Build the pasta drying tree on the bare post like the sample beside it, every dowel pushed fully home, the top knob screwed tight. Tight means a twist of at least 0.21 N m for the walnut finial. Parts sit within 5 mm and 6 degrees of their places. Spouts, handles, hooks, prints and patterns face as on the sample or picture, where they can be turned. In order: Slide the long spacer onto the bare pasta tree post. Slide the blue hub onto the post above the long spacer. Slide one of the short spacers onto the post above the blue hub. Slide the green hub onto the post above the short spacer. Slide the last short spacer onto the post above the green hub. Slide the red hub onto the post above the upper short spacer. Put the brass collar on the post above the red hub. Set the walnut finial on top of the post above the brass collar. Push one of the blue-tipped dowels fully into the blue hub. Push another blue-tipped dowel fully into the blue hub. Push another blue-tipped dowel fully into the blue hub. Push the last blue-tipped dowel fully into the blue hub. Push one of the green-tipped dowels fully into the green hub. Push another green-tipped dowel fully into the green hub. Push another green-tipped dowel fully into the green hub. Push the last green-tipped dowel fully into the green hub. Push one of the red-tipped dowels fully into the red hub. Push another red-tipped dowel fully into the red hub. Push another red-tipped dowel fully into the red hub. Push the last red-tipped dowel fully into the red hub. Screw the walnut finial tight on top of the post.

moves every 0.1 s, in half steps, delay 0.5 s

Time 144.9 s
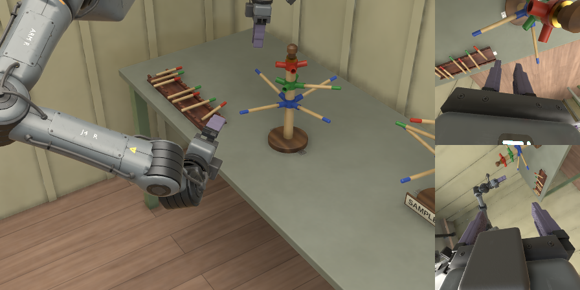C537 R495689509524518595465593491094e411631451 L522716662490599488510489401027e493610723

L433584549504482501500
L433584549504482501500e472530508
L433584546504482499500
L430586546504480501500
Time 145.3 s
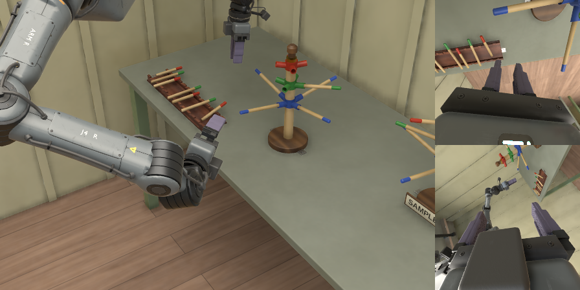C537 R495689509524518595465593491094e411631451 L507734673491599490527493404027e484616728

L434584544504480501500e489542494
L441582540504484501500
L447578535504486501500
L470560518
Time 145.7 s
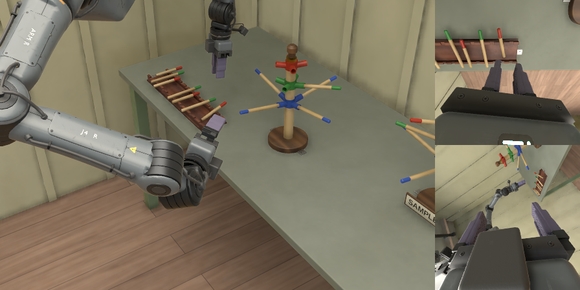C537 R495689509524518595465593491094e411631451 L491753683492599492540496408027e479623729

L487540507
L497520503
hold
L500498500500498500500
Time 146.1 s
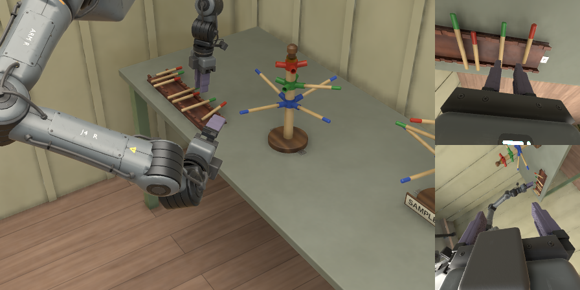C537 R495689509524518595465593491094e411631451 L477774693491599495553500415027e479633726

hold
hold
L499512499
L499524499
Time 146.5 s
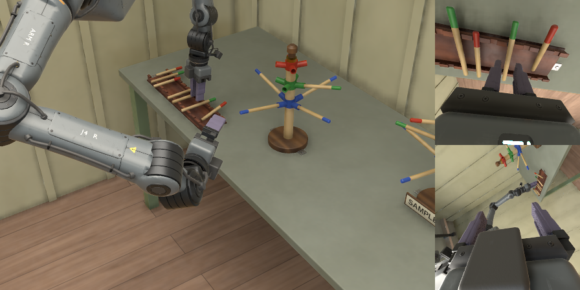C537 R495689509524518595465593491094e411631451 L476778693491599495553500415027e479637724

L497532497
L497534497
L497532497
L497526497
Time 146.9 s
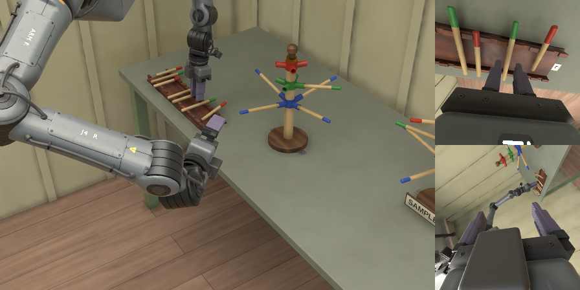C537 R495689509524518595465593491094e411631451 L476778693491599495553500415027e480638724

L499514499
L500504500
hold
hold
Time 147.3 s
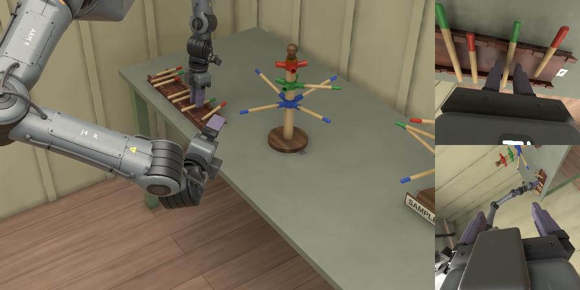C537 R495689509524518595465593491094e411631451 L476786693491599495553500415027e481644720

L500500500500500500473
hold
hold
hold
hold
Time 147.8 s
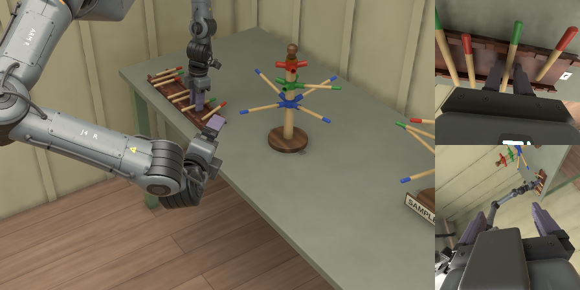C537 R495689509524518595465593491094e411631451 L475788692491599495553500415027e481646719

hold
L500492500
L500478500
L504460496500504500500
L509444492501510499500
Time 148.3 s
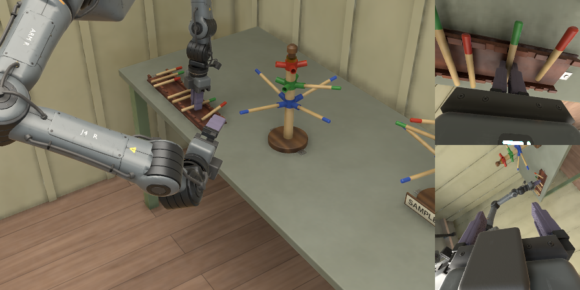C537 R495689509524518595465593491094e411631451 L475788692491599495553500415010e481646719

L517442478504524499500e510462513
L530450459506544500500
L545452443507558499500
L552448433510568496500
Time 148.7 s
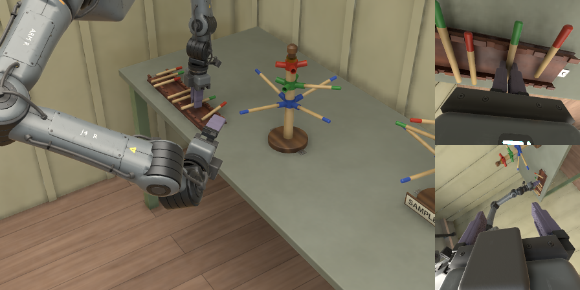C537 R495689509524518595465593491094e411631451 L476783692491599495552500415010e480642722

L555446430511572495500
L558444427510574493500e560496461
L558444427507574493500
L558446427507572493500
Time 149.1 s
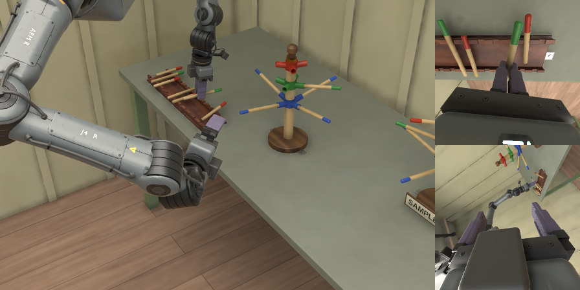C537 R495689509524518595465593491094e411631451 L482771684492600501524503403010e485636722

L558448424506572492500
L559448423503572489500
L561450425503572489500e552480453
L561452425503572489500e550476451
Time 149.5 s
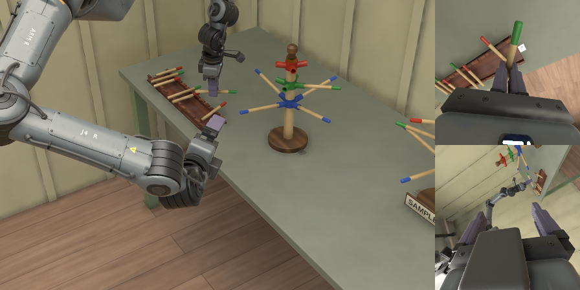C537 R495689509524518595465593491094e411631451 L495758668501599511469511406010e497634715

L562456420500572489500e542474460
L562462420499572490500e533474468
L563468419497572489500e517486480
L568474418497572489500e514490483
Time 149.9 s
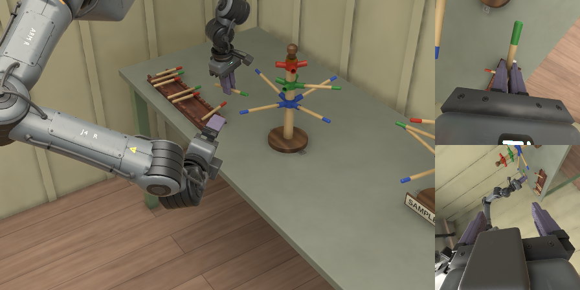C537 R495689509524518595465593491094e411630451 L508746651515598510424518437010e508631705

L565484423497568489500
L559488429495562489500
L546492444494550491500
L530496465496534493500
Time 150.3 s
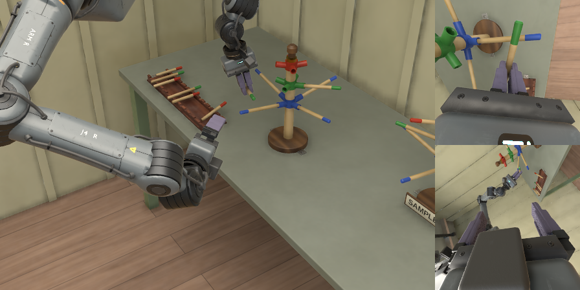C537 R495689509524518595465593491094e411631451 L524737631527596496404526493010e516627697

L520498489496520493500
L515502510497510494500
L511502517
hold
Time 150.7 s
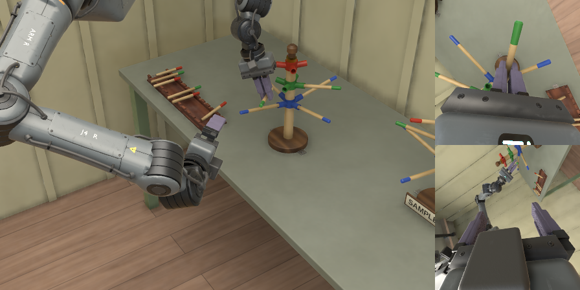C537 R495689509524518595465593491094e411631451 L535735618529594482410533530010e519624693

hold
hold
hold
L503504509
